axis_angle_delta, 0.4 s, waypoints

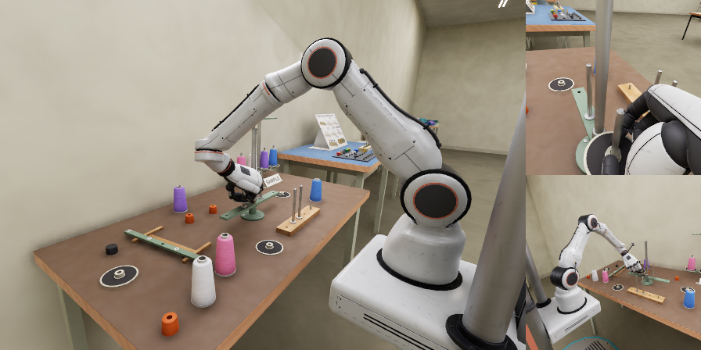R 668 -54 96, 39 -29 -88, -58 -82 2, 5, tips 25 46 155, 26 82 157, 9 64 89, -15 61 79, -31 60 72. Base. Camera -11 640 458, 62 -73 -27, -76 -65 3

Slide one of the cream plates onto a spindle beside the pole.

position: -0.1 0.0 -2.9; rotation: 0.87 0.01 0.50 0.3; gripper: 0.0; thumb: 0.1 0.9 -0.4; index: 0.1 -0.8 -0.4; middle: 0.0 0.0 0.0; ring: 0.0 0.1 0.0; little: 0.1 0.0 0.0
base: 0.0 0.0 0.0
